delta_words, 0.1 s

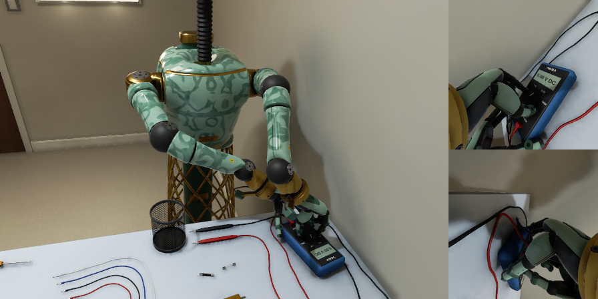R 204 566 600, 32 71 -63, 89 0 45, 81, tips 12 -12 102, 17 85 105, 3 81 106. L 225 540 559, 0 100 0, -98 0 -20, 21, tips 12 -16 104, 13 -62 105, 6 -37 61. Camera 588, 2 49 87, 100 -3 0

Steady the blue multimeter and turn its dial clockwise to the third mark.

R down 1 near 1 tipaway 0 close 11t501507502i500497501m500495500 L right 0 open 8t501506500i500493500m500500501
